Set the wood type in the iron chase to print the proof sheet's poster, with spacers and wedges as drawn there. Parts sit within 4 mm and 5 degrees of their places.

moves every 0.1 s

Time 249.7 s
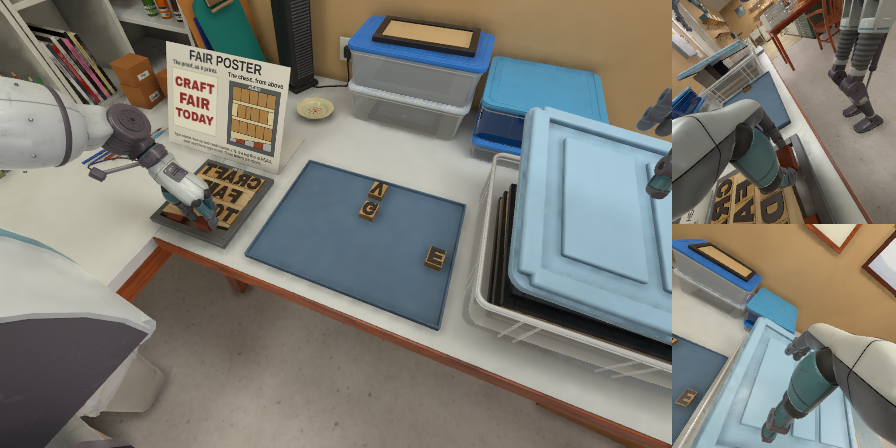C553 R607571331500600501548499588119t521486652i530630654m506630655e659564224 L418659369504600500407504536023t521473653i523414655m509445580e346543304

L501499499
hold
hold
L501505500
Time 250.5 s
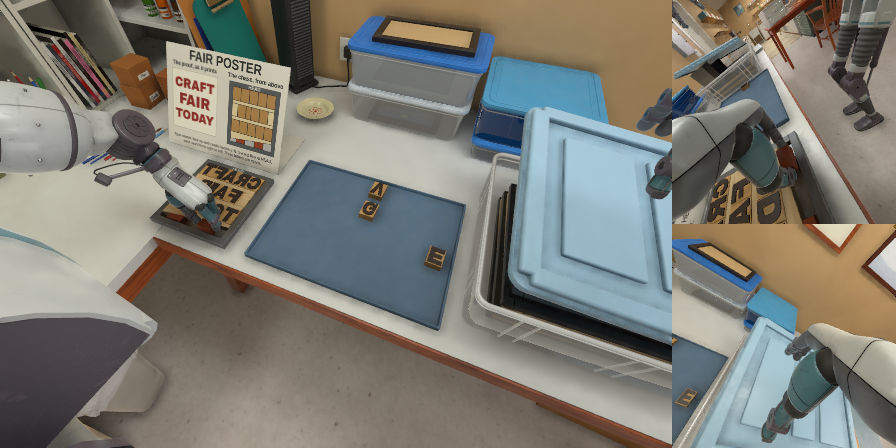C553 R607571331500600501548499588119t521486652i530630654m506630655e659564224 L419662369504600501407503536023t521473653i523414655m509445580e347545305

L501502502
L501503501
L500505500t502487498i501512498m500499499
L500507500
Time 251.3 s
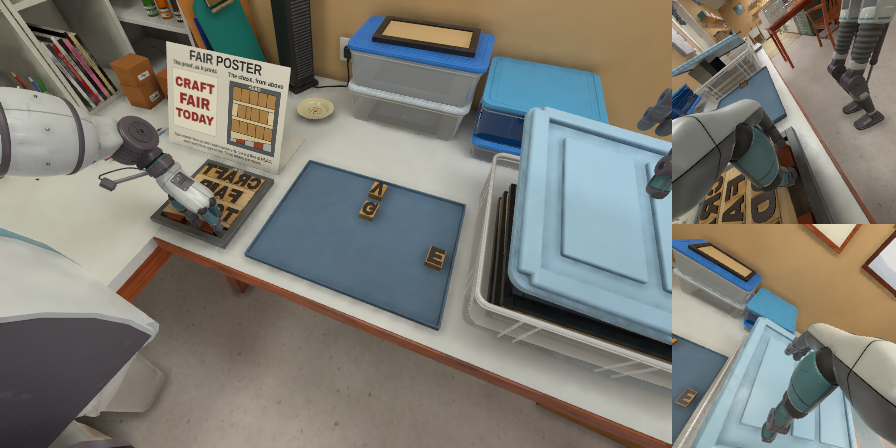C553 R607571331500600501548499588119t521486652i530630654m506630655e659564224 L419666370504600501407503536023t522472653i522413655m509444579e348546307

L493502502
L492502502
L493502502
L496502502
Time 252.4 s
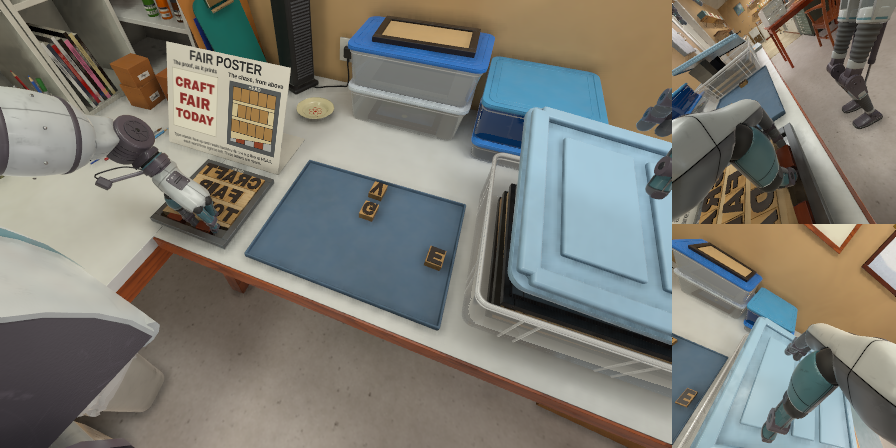C553 R607571331500600501548499588119t521486652i530630654m506630655e659564224 L416666371504600501407503536025t522473654i522411655m509444579e348546307

Lt500501500i500499500
hold
Lt500503500i499497500
Lt500506499i499494499m500501504
Lt500506500m500502508
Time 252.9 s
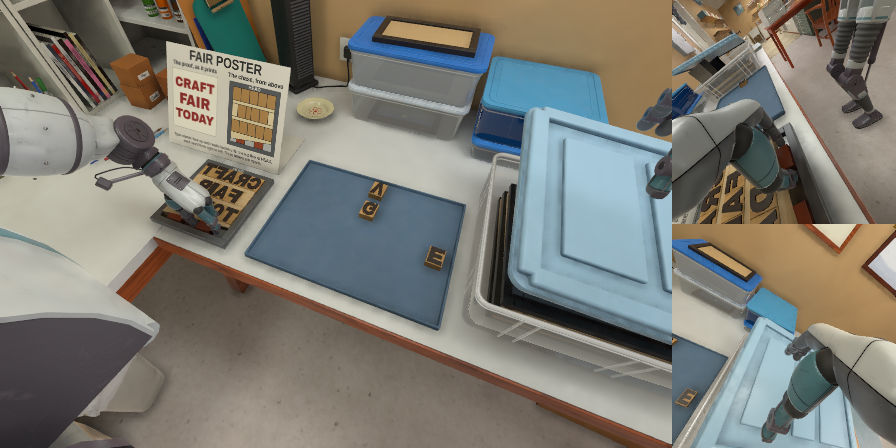C553 R607571331500600501548499588119t521486652i530630654m506630655e659564224 L416667371504600501407503536029t522476653i522408655m509444579e348546307

Lt500503500i500498500m500502509
L500498500t499501500m500501509
L500489500i500501500m500500506
L499478500m500499504
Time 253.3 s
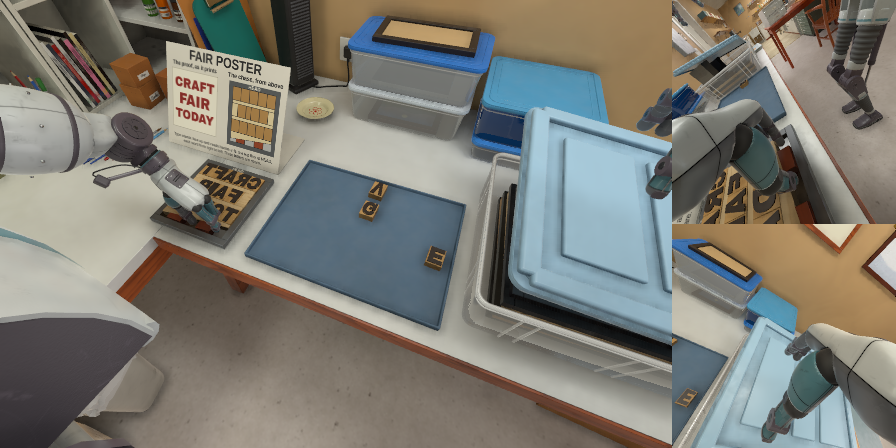C553 R607571331500600501548499588119t521486652i530630654m506630655e659564224 L416664370504600501407503536033t521479653i521406655m509446591e348545306

L497468498500499500500t500499500
L495463495499497500500m500500501
L486461488499493500500m500500501e484481468
L477462480499489501500
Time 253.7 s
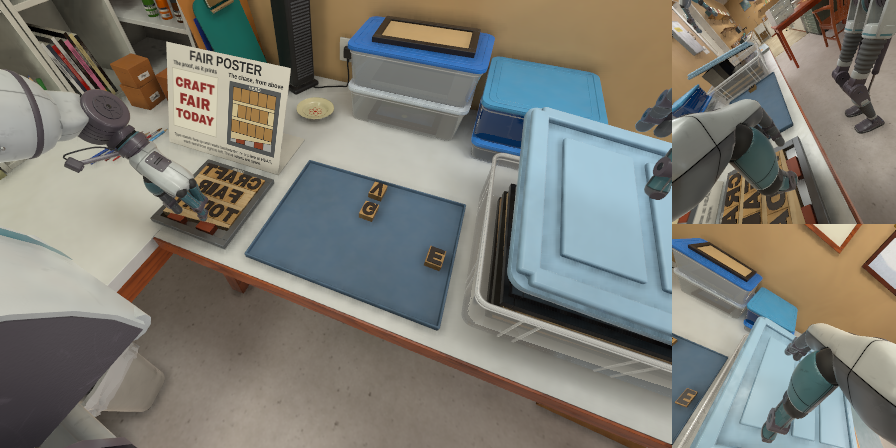C553 R608572331500600501548499588119t521486652i530630654m506630655e659565224 L412648367503600501404503529032t522478653i521406655m509446592e343539297

L470462474500485501500
L467465470499484501500
L467463472499484501500
L468465473499484501500
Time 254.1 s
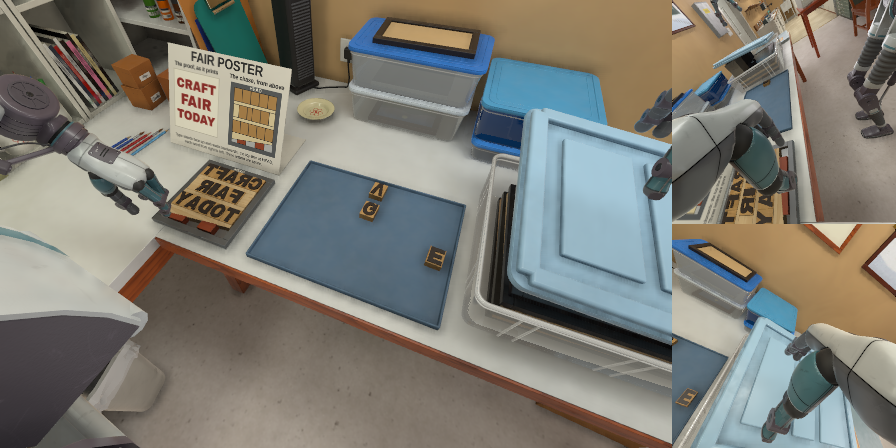C553 R608572332500600501548499588119t521486652i530630654m506630655e659565224 L400635357501600501400501509032t522478653i521406655m509446593e337526274

L473471477499487501500
L480479483499490501500
L489489491499494500500
hold
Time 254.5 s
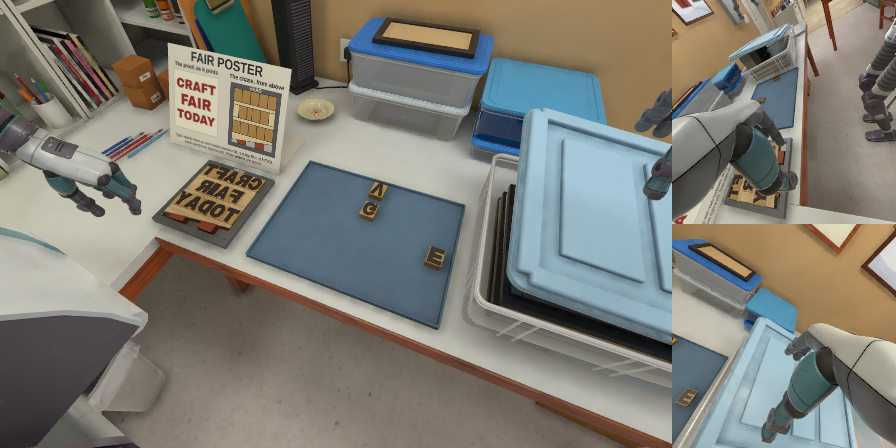C553 R608572332500600501548499588119t521486652i530630654m506630655e659565224 L391625349500600500400500492032t522478653i521406655m509446593e335518259

hold
hold
L508506506500504502500
L516514512500508503500
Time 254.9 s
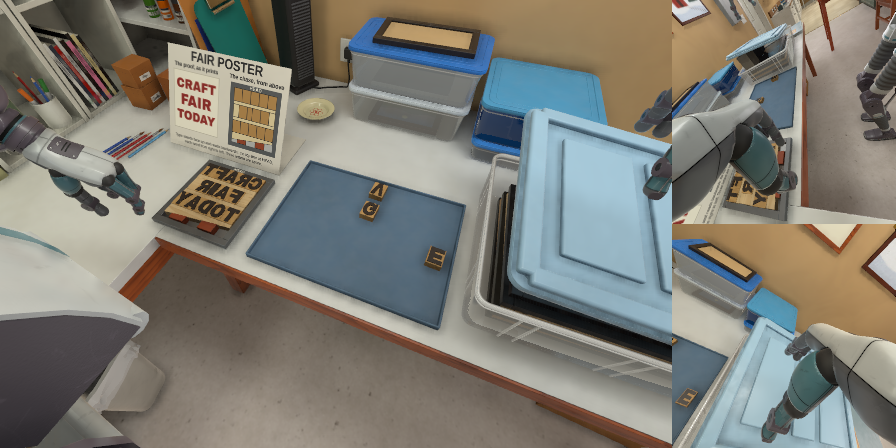C553 R608572332500600501548499588119t521486652i530630654m506630655e659565225 L393627351499600500400499497032t522478653i521406655m509446593e336518261

L524522518500511504500
L529527523501513506500
L532529525501515506500
L533529525502515506500
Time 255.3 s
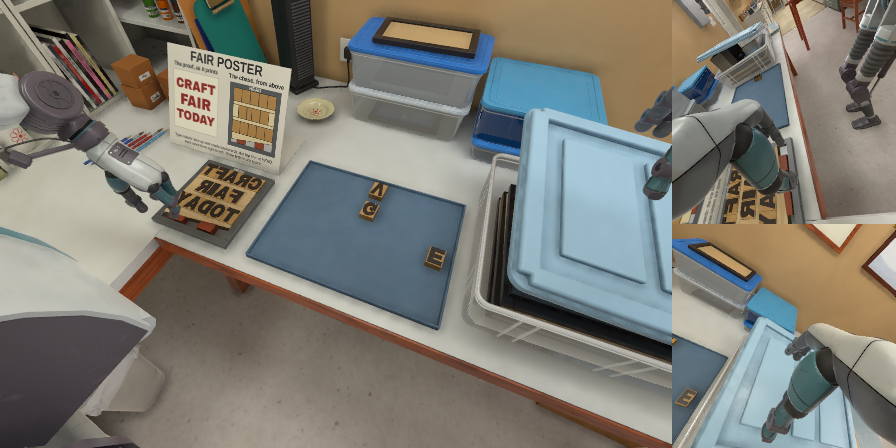C553 R608572332500600501548499588119t521486652i530630654m506630655e659565224 L403637359492600501401492514032t522478653i521406655m509446593e338526280

L532529524503515506500
L530529522503515506500
L524530518502512505500
L518531513502508503500
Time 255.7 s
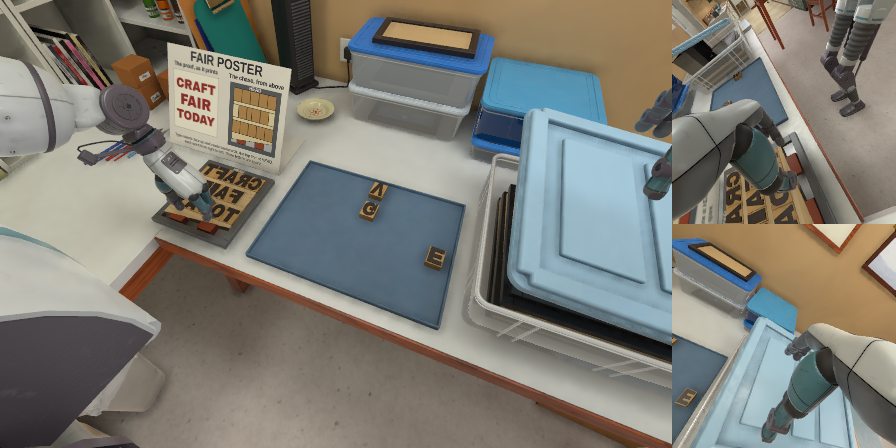C553 R608572332500600501548499588119t521486652i530630654m506630655e659564224 L416651370484599507408483535032t522478653i521406655m509446593e344538299

L509527507501504502500
L503521501
L500511500501500500500
hold
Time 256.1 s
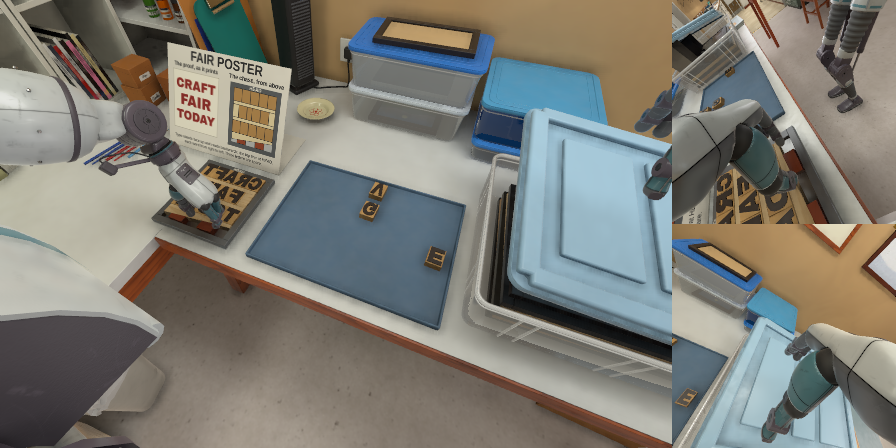C553 R608572332500600501548499588119t521486652i530630654m506630655e659565224 L418659371483598508409482537032t522478653i521406655m509446593e347543305

L500500500
hold
L500501500
L500507500
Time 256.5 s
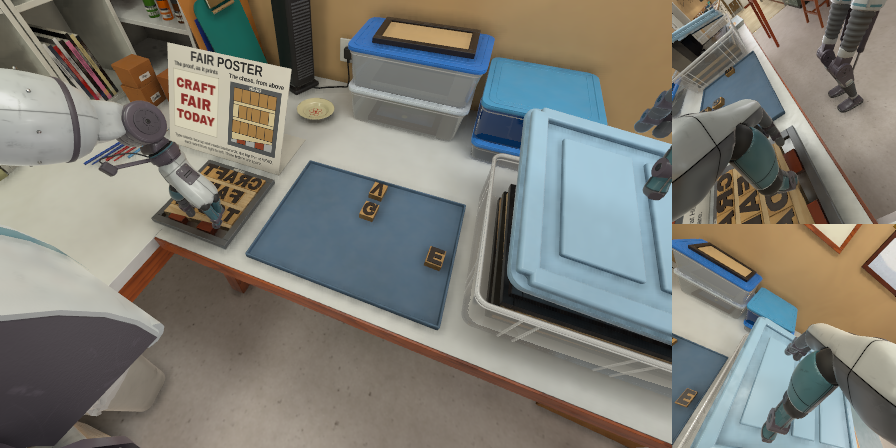C553 R608572332500600501548499588119t521486652i530630654m506630655e659565224 L418659371483598508409482537032t522478653i521406655m509446593e347543305

L500513500
L500514500
L499512500
L498507501
